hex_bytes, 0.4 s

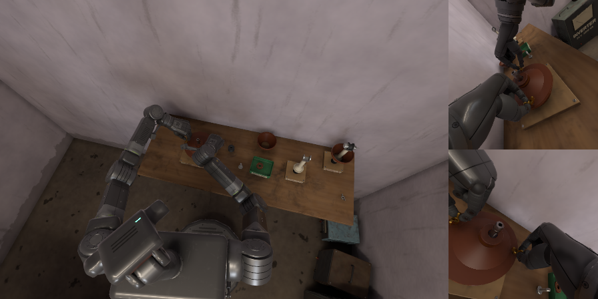R -61 1069 506, 6 99 12, 33 -13 93, 0, tips 15 39 124, 16 57 126, 6 45 63, -10 43 56, -22 42 50. L -200 1069 552, 14 99 -1, -97 13 20, 0, tips 16 -37 124, 17 -54 125, 6 -45 63, -10 -43 56, -22 -41 51. Base. Camera 1988, -1 91 42, 100 1 0

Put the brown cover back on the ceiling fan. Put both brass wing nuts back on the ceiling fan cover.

800800800800800800F0B7FE7B07FF7F185B7F780080083F8027E88368017E482F800800800800800800F8A7FD82C8037F97D67FF800800800800800800800800800800800800
